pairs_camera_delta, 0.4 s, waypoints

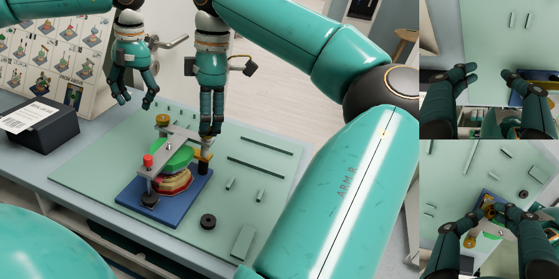R -5 -28 580, -5 85 52, 14 52 -84, 16, tips 0 -16 144, 12 16 146, -12 17 146. L -176 -92 696, -8 80 59, 91 31 -29, 41, tips 0 30 146, 12 -29 146, -12 -29 147. Base. Camera 467, 8 -80 -60

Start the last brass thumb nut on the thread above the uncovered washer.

R: position x=+2 y=+3 z=+2 rotation rx=-2.9 ry=+32.9 rz=+24.4 grip=-15 thumb thumb_x=+0 thumb_y=+13 thumb_z=-5 index index_x=+0 index_y=-11 index_z=-4 middle middle_x=+0 middle_y=-10 middle_z=-4 | L: position x=+0 y=+0 z=+1 grip=+1 thumb thumb_x=+0 thumb_y=+1 thumb_z=+0 index index_x=+0 index_y=+0 index_z=+1 middle middle_x=+0 middle_y=+0 middle_z=+0 | base forward=+0 left=+0 turn_left=+0.0
